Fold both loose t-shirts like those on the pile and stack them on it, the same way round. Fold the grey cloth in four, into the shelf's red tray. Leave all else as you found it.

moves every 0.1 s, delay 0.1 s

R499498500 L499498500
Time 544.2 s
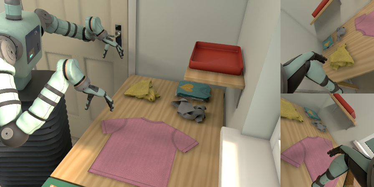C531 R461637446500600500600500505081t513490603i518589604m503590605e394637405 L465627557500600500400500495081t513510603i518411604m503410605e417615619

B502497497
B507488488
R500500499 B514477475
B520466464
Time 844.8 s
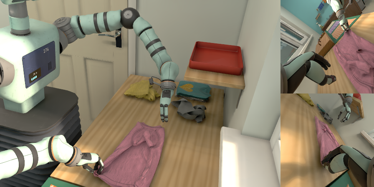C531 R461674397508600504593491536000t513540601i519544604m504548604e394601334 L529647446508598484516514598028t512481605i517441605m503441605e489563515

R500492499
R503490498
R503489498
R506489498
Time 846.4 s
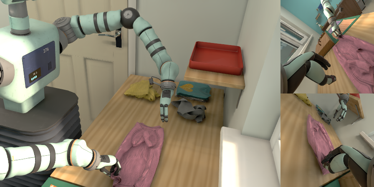C531 R478670390508600504589491545000t513540601i519544604m504548604e405592335 L529647446508598484516514598028t512481605i517441605m503441605e489563515

hold
R499499501 L499498501
hold
hold
hold
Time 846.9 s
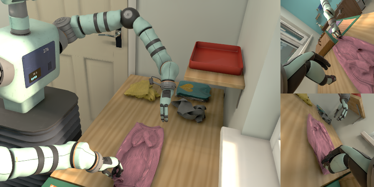C531 R479671390508600504588491546000t513540601i519544604m504548604e406593336 L529647446508598484516514598028t512481605i517441605m503441605e489563515

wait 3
R502497500500503505500
R504495499501505510500e520482506
R505495499501506512500e523479508
R506495499501506512500
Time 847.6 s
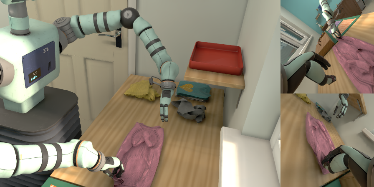C531 R480670390500600505591498542000t513540601i519544604m504548604e410589337 L529647446508598484516514598028t512481605i517441605m503441605e489563515

R505494499501506512500
R504494499501506512500
R505495499501506512500
R505496499501506512500
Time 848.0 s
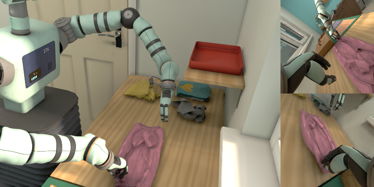C531 R482669389482598507593514534000t513540601i519544604m504548604e418582341 L529647446508598484516514598028t512481605i517441605m503441605e489563515

R504498499501507512500
R503500500501508512500
R503501500500508512500
R503502499500508512500
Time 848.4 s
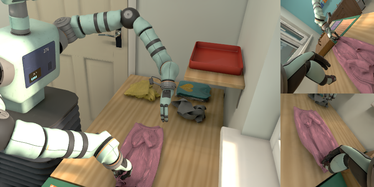C531 R484668388465593512592532524000t513540601i519544604m504548604e424581345 L529647446508598484516514598028t512481605i517441605m503441605e489563515

R503502499500509512500
R502502500500508511500
R499503501499505508500
R496505502499502504500
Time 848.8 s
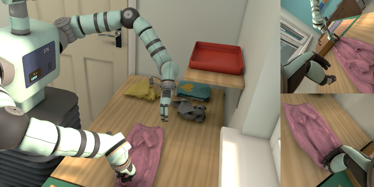C531 R485670388450585517587548513000t513540601i519544604m504548604e430582349 L529647446508598484516514598028t512481605i517441605m503441605e489563515

R494505502500500502500
R494505502500499502500
R494504502499500502500
R495504502
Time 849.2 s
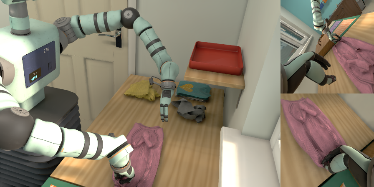C531 R483673389446582518584553511000t513540601i519544604m504548604e431584350 L529647446508598484516514598028t512481605i517441605m503441605e489563515

R497502502500500501500
R498500501
hold
hold
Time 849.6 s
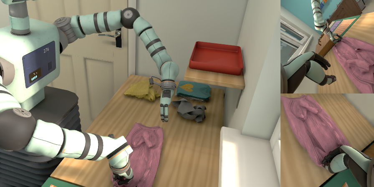C531 R482674389444581517583555511000t513540601i519544604m504548604e431585351 L529647446508598484516514598028t512481605i517441605m503441605e489563515

R490497503498499494500
R481495506497498489500e489484490
R477493508498498487500
R477494509498498488500
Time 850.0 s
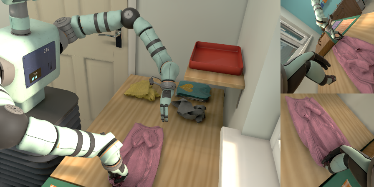C531 R477673390454587514589545511000t513540601i519544604m504548604e429581348 L529647446508598484516514598028t512481605i517441605m503441605e489563515

R478497508498499489500
R480500507497500489500
R481501507497501489500
R481501507498501489500
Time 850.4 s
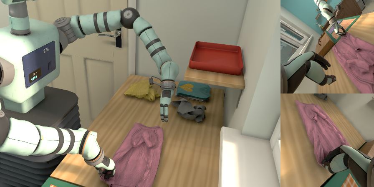C531 R468673393470595510595529510000t513540601i519544604m504548604e421578343 L529647446508598484516514598028t512481605i517441605m503441605e489563515

R481501507498501489500
R483500506497502490500
R493494503498501496500
R503489500500500502500
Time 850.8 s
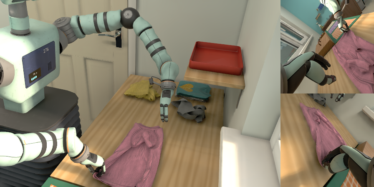C531 R461674396484598508599515507000t513540601i519544604m504548604e413585338 L529647446508598484516514598028t512481605i517441605m503441605e489563515

R507487499500500504500
R507487498499500505500
R509489497499500506500e513482507
R511490496500500506500e515482509
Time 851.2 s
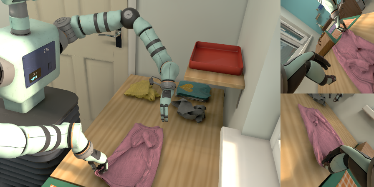C531 R465669395478597507597522507000t513540601i519544604m504548604e415580339 L529647446508598484516514598028t512481605i517441605m503441605e489563515

R512491496500500507500e514485509
R512492496499500506500
R508494497499500503500t502506497i498494497m500496499
R503497499t501496501i499500500m500499500
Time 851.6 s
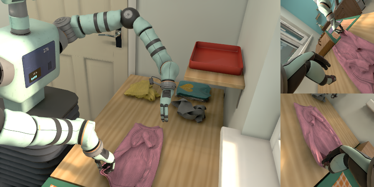C531 R470665393469595506595530507000t513540601i519544604m504548604e420573343 L529647446508598484516514598028t512481605i517441605m503441605e489563515

R502498499t500486503i500509501m500505501
R503499499t500488503i499506501m500503501
R506499498500500497500t500484502i500510501m500509501
R510499496501500494500t500494501i499503500m500502500
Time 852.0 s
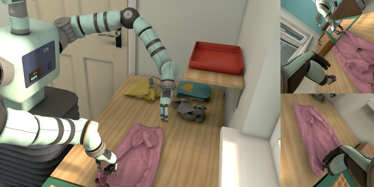C531 R472665392470595506595530507009t513529604i518550605m504551605e421573343 L529647446508598484516514598028t512481605i517441605m503441605e489563515

R511500495501500493500t500493500i500507500m500507500
R512500495500500493500t500499500i499502500m500501500
R514503495500500493500t500496500i500505500m500505500
R515506495500500492500t500498500i500502500m500502500
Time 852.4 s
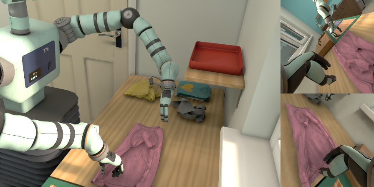C531 R478666390479598507598520508021t513522604i518556605m504556605e420575342 L529647446508598484516514598028t512481605i517441605m503441605e489563515

R516507494501500492500t500497500i500503500m500503500
R516507494501500492500
R512506496500500492500
R507505497500500493500
